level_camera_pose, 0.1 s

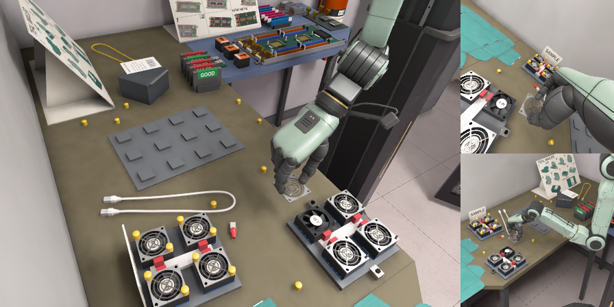R 160 494 442, 1 100 -2, -86 0 -51, 22, tips 20 29 149, 20 85 150, 8 54 76, -13 52 68. Base. Camera 594, 4 69 73, 100 -5 0
R540624361501600498414500449022t500500500i500500500m500500500r500500500 B500500500

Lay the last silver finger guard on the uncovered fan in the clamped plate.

R548624352502600497414500448007t501507499i501493499m500499500
